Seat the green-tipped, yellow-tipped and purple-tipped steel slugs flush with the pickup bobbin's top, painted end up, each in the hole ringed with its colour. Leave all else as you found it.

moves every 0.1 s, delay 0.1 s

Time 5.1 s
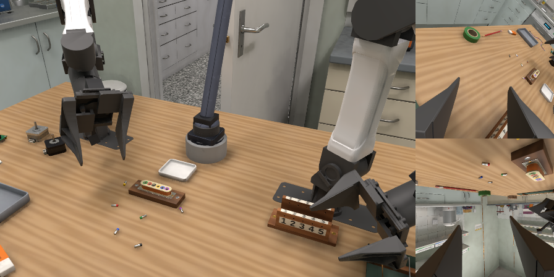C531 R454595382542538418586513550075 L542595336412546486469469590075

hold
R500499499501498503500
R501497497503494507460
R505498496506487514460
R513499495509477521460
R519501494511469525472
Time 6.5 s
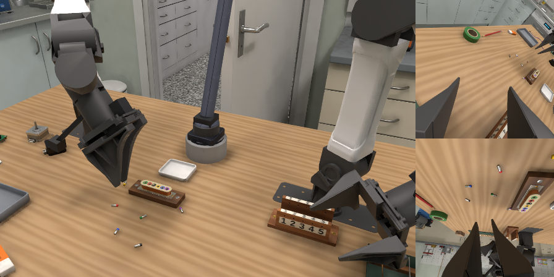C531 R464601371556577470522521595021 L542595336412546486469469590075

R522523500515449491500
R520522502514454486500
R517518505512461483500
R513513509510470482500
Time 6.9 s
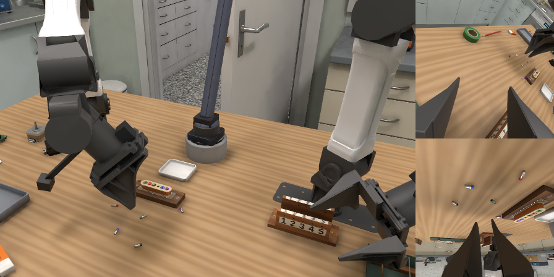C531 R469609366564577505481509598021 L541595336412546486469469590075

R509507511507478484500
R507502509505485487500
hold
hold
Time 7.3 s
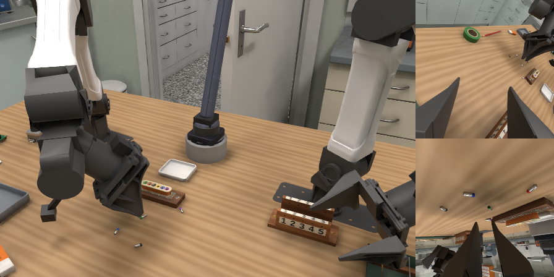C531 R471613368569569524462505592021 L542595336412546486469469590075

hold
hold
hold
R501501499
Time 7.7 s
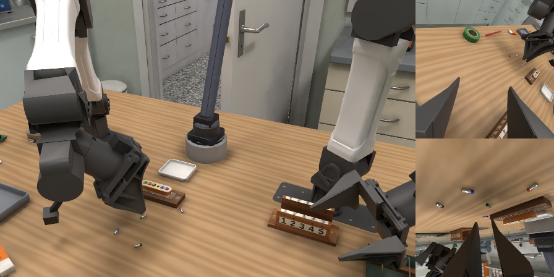C531 R472612369570567527459507591021 L542595336412546486469469590075

R498508501504500500500
R496515504506500503500
R495519505507500503500
R495521505508500504500
R495520505507500503500
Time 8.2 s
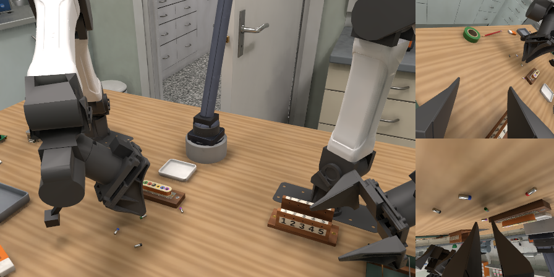C531 R472615370569566529459503591021 L542595336412546486469469590075

R495518504506500503500
R495516504505500503500
R496514503505500503500
hold
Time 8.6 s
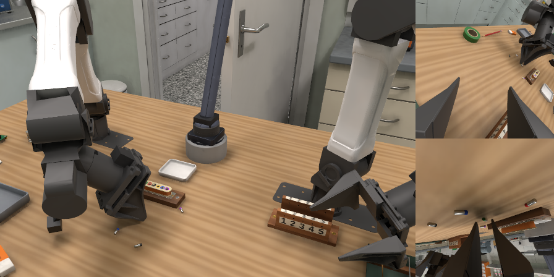C531 R472618371568566532458499591021 L542595336412546486469469590075

R496510502
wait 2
R497498496498500501500
R499489491493500501500
R498487490492500501500
R498489490
R497497492495499502500
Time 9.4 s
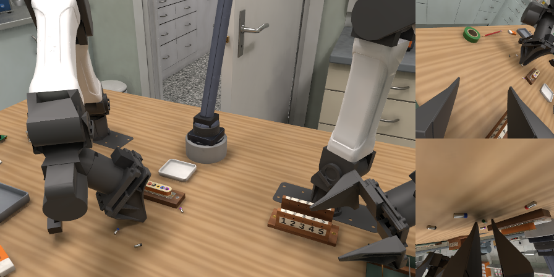C531 R472618371568566532458499591021 L542595336412546486469469590075

R497506496498499502500
R497510498500499503500
R497512498501500502500
R497513498
R497514499502500502500
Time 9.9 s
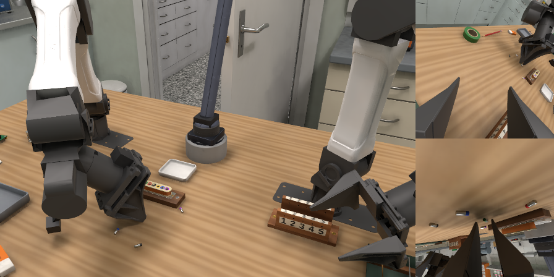C531 R471618370568566531458500591021 L542595336412546486469469590075

hold
R497512499
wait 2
R498507499501500501486
R499503499500500501500
R499503501
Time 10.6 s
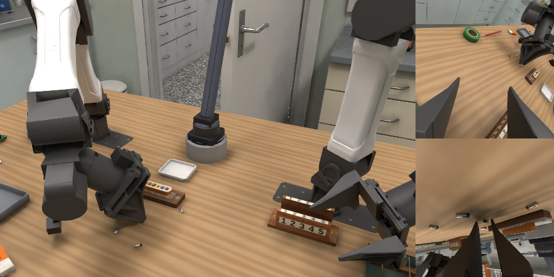C531 R472619370568566531458500591011 L542595336412546486469469590075

R499503501501500501495
hold
R498504500
hold
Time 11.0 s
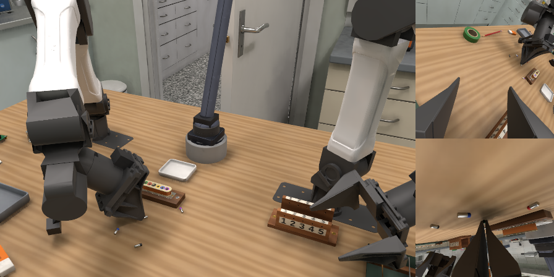C531 R472619370568566531458500591004 L542595336412546486469469590075

hold
R502495501504504503500
R504486502508508504500
R504480503514516508500
R502475502520524512500
R502474504525530515500
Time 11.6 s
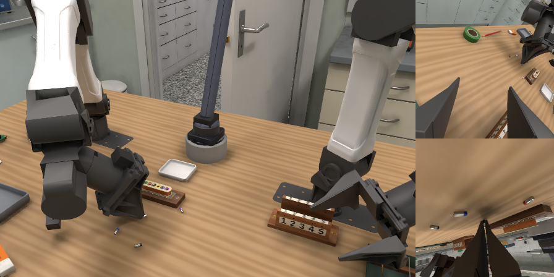C531 R472617370568566531464493593004 L542595336412546486469469590075

R501474506529534516500
R497475503530538516500
R494477500530541515500
R493481503531542515500
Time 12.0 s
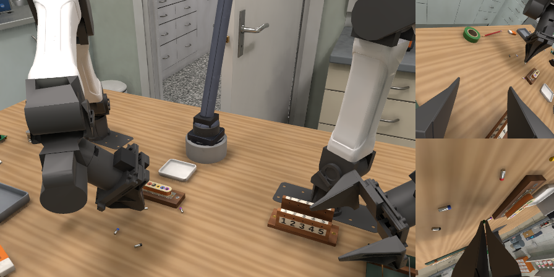C531 R472613371568567528493468595004 L542595336412546486469469590075

R493484507533543516500
R494484507532543515500
R494484507532543515500
R495484508531543514500
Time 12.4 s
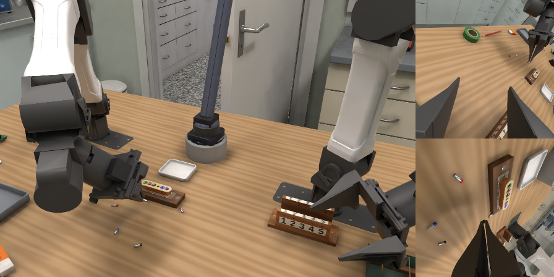C531 R471610373569568525529443577004 L542595336412546486469469590075

R496484509532542514500
R496486508532542513500
R496487507531543513500
R495488507531543512500
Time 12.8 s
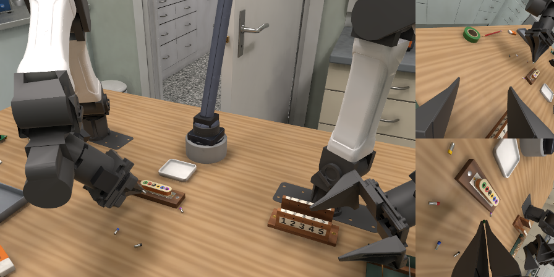C531 R471607376569569521557430543004 L542595336412546486469469590075

R495489507531543512500
R496489506531543511500
R497490506531543511500
R497492506531543510500
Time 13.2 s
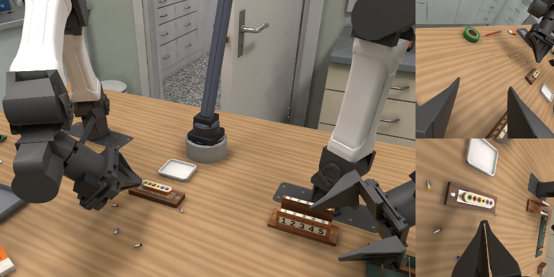C531 R470605380569570517572430498004 L542595336412546486469469590075

R497493506531543510500
R497494505531543510500
R497496504530543509500
R497497504530544509500
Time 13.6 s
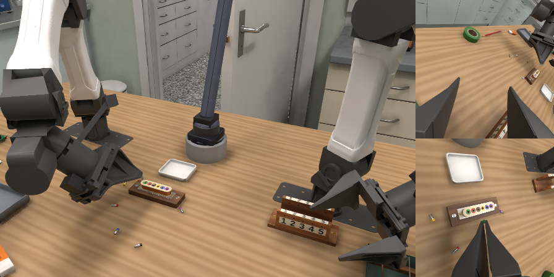C531 R469604383569571514568443454004 L542595336412546486469469590075

R497499503530544508500
R496501502529542508500
R496503500528540507500
R497505498524536506500
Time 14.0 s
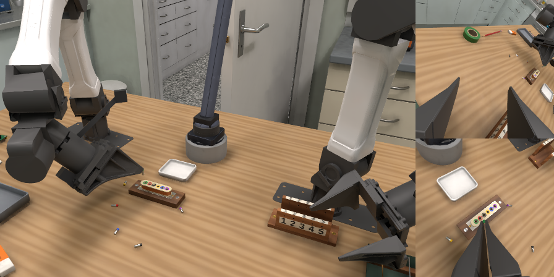C531 R469604387568572510549466420004 L542595336412546486469469590075

R497506497521532505500
R497506495515526505500
R497504494511520504500
R497503493
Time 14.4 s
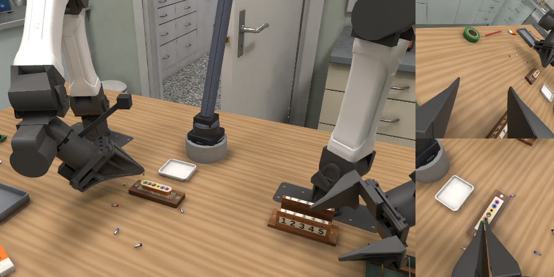C531 R469606388568573508526486405004 L542595336412546486469469590075

hold
hold
hold
hold
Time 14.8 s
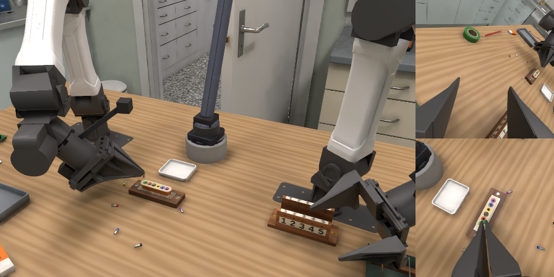C531 R469606387568573506519491402004 L542595336412546486469469590075

hold
R499507504506502499500
R502513509513501497500
R503514510514501496500
R503513510514501496500
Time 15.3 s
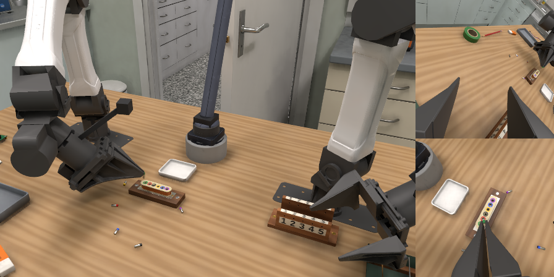C531 R469607387568573508519493402004 L541595336412546486469469590075

hold
hold
hold
hold
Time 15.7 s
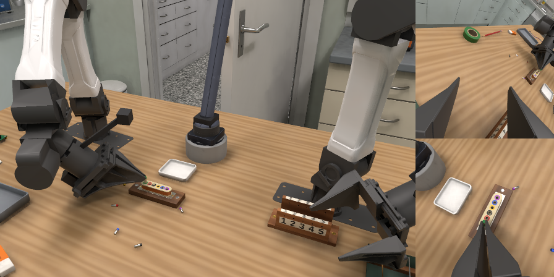C531 R470610389568572513519500402004 L542595336412546486469469590075

R501498502503501498500
hold
R501498502503501499500
hold
hold
R499501502502500501500
R497503503502500502500
R497503503502500503500
hold
hold
R497503501
R497503500501500503500
hold
R497503500
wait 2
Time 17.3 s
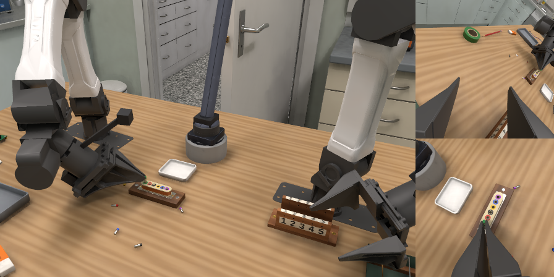C531 R469610389568572514519501402004 L542595336412546486469469590075

R499502497499500501500
R500501495498500500500
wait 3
R500503497500500500500
R500506498501500500500
R500507499503500500500
R500509500
R498511501503500502500
R496513501502499504500
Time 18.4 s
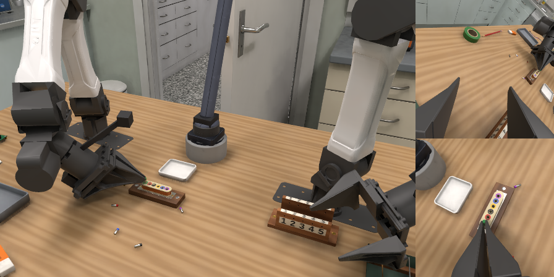C531 R469611389568572515519502402004 L542595336412546486469469590075

R496513501502499505500
hold
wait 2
R498505500501500502500
R500500499500500500526
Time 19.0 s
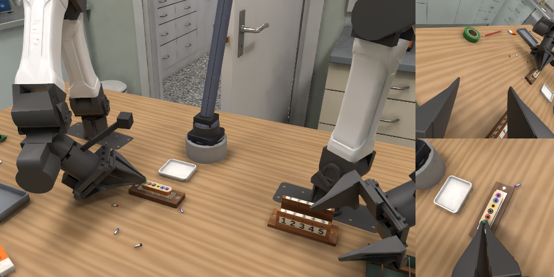C531 R469612389567572515519503402004 L542595336412546486469469590075

R501499499
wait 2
R500498499
R500493498499500500500
R501487498
R501483498
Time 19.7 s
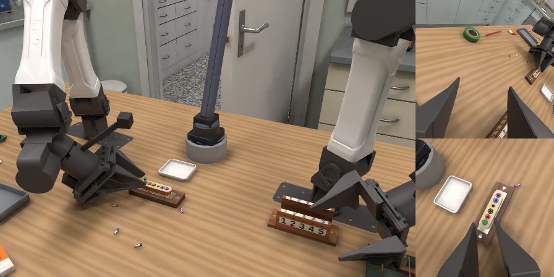C531 R469612389568572515519503402030 L542595336412546486469469590075

R501480498498499501500
R501480497497497506500
R501482498495494513500
R502486500493490523500
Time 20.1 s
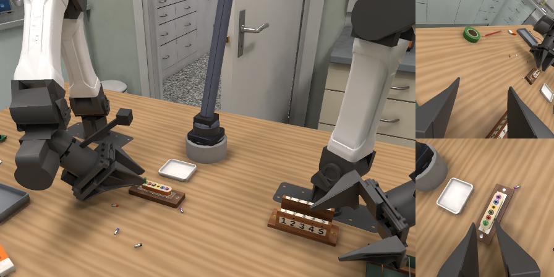C531 R470609389568572515519503402030 L542595336412546486469469590075

R502489501490486532500
R500492501486485539500
R498495500482486542500
R496499496479489540500
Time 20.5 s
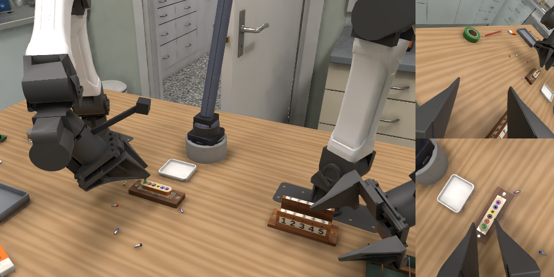C531 R472606389551585516531499405030 L541595336412546486469469590075

R494502493477492537485
R490505493480495531500
R487507495484498525477
R488505495488500517500
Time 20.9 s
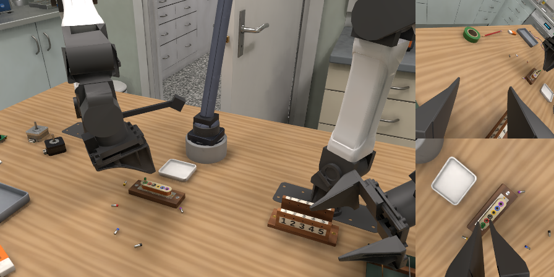C531 R474606390520598504545495411015 L541595336412546486469469590075

hold
hold
R495500498
hold
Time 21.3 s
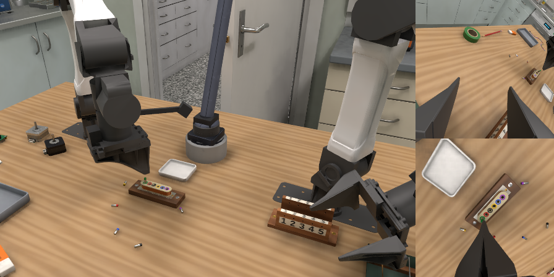C531 R472608389507600497547494412000 L542595336412546486469469590075

hold
R496506503501500503500
R494512506505500505500
R494516507507500506500
R494518507
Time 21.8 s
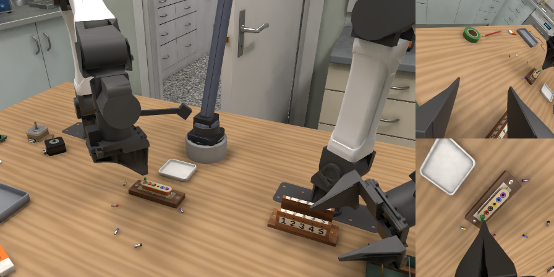C531 R471608389505600497546495412000 L542595336412546486469469590075

R496518505505500504500
R498515501502500501500
R499514500
R498516501
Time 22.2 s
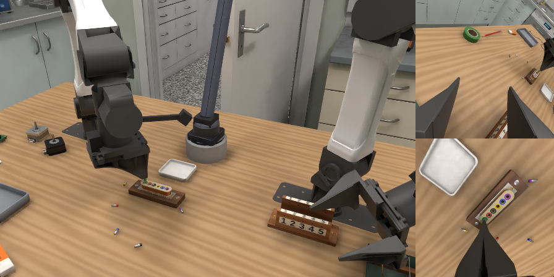C531 R470611389504600500546499411000 L542595336412546486469469590075

R498517502
R498518502
R498518503
R497519503
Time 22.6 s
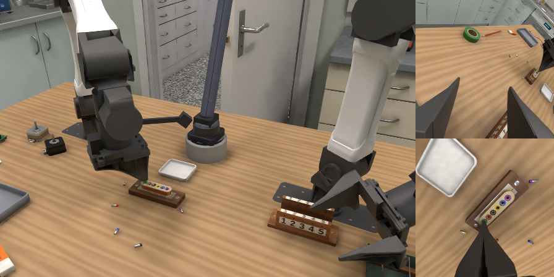C531 R470613389504600500546498411000 L542595336412546486469469590075

R497521504
R496522504
R495521505
R494523505
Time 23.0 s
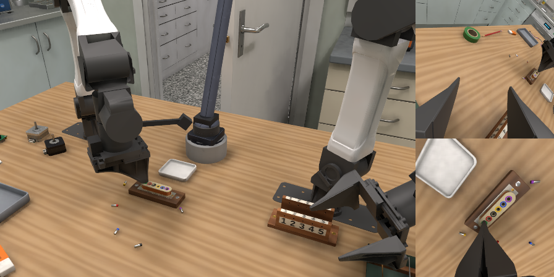C531 R470614389504600499546497411000 L542595336412546486469469590075

R494525506
R493527507
hold
hold
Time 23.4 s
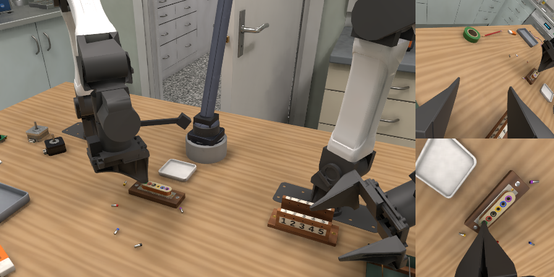C531 R470614389506600498546496411000 L542595336412546486469469590075

hold
R491505507500495500500 L499498502497506499500
R487485506496491497500 L497497504493512499460
R472472504488483496500 L494495506486520497460
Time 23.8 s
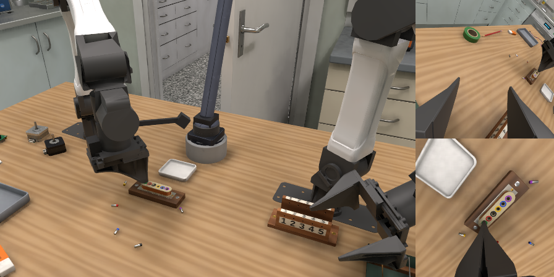C531 R470614389507600497547494412000 L541595336412546486470470590075

R454461502480477496521 L490495508479528496460
R438456501473472497500 L486498511472534494461
R428461504470468501500 L482501513466538494500
R425471508471465507500 L477501514462538496500
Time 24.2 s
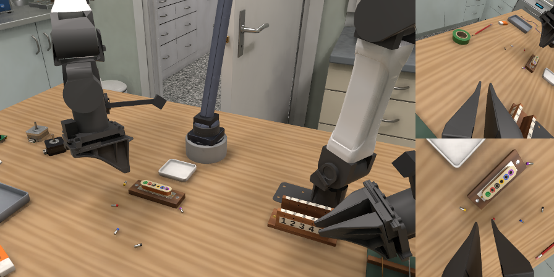C531 R458603388512597481557478421021 L538594337412548497490487599012

R425480509473464513500 L474499514460538499500
R425483508473463519500 L472500514459537501500
R425483507473463523500 L471500513459537503500
R426484506474464528500 L469500513459537505500
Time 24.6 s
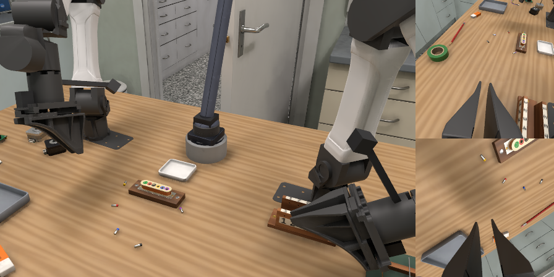C531 R435596390509591459576467443021 L530594343415551515526516595012

R428486505475465533500 L468499513459537507500
R436489504479469535500 L466499514459537510500
R447492502484473536500 L465499514460537512500
R464494499488477531500 L463500515461536514500
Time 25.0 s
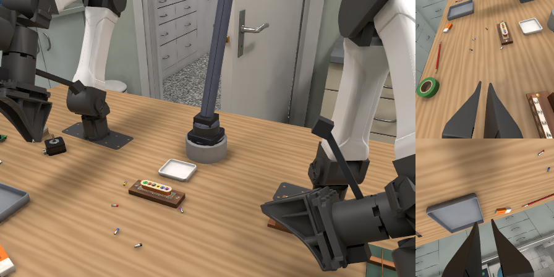C531 R415592393496581442593481468021 L521595349421554530556543570012

R480496495491481524500 L462500515463536516500
R489498495494486517500 L460501515465536517500
L459503514466537518500
R495500497 L460506514467537518500
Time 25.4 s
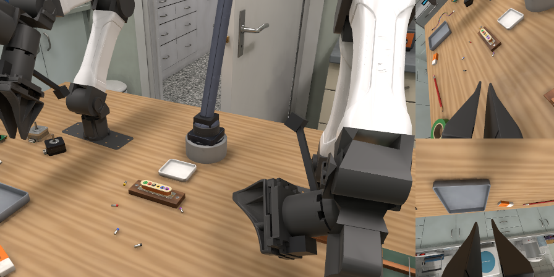C531 R409590392491575434599499485021 L511596356429556543570564531012

L461509514467538518500
L461509514469538518500
L460509515470538519500
L459510515471539520500
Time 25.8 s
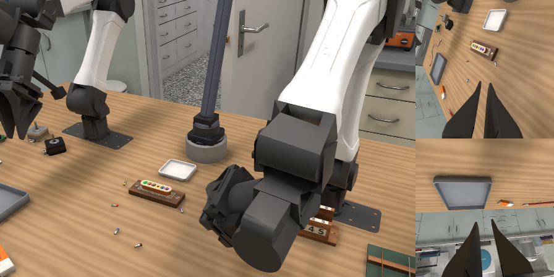C531 R409590392491574433599501487021 L501597363438559552562577487012

L459511516472539521500
L460512517473539522500
L459513518474539523500
L460513519475539524500
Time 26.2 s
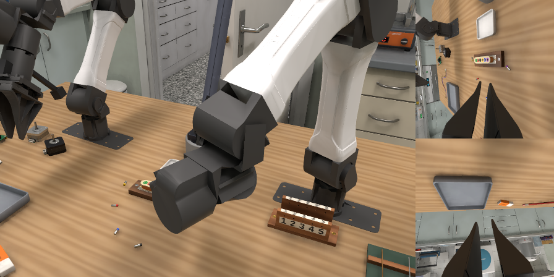C531 R409590392491574433599501488021 L490599371448561560536579451012

L461513519476540525500
L464513520478540525500
L467513520480541525500
L468514521481541525500
